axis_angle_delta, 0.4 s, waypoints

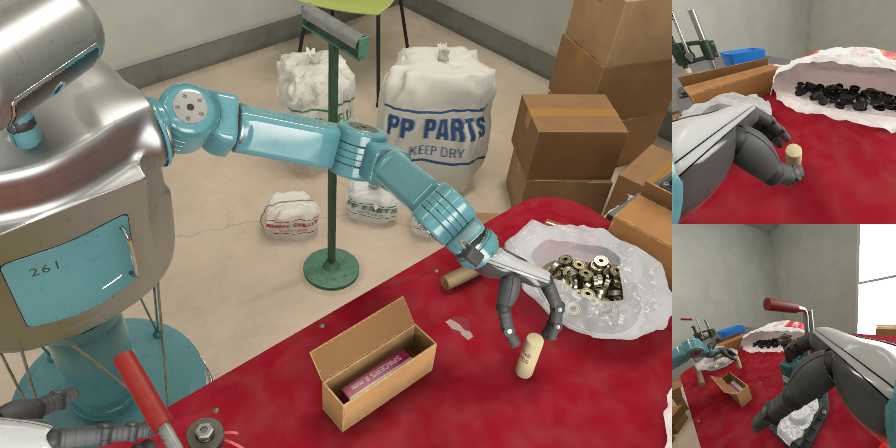R 587 -79 251, -17 82 -55, 92 33 21, 96, tips 15 -12 123, 21 106 124, 4 106 125. L 712 481 81, 57 -23 -79, -39 -92 0, 41, tips 15 -19 124, 21 -74 126, 4 -75 125. Camera 1001 -112 827, -58 46 -67, 61 79 1

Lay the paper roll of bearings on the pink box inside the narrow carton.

right position: 0.0 0.0 0.0
left position: 0.6 -0.2 -1.6; rotation: 0.60 -0.66 0.45 0.1; gripper: 0.5; thumb: 0.0 -1.5 0.0; index: 0.0 1.3 0.0; middle: 0.0 1.5 0.0
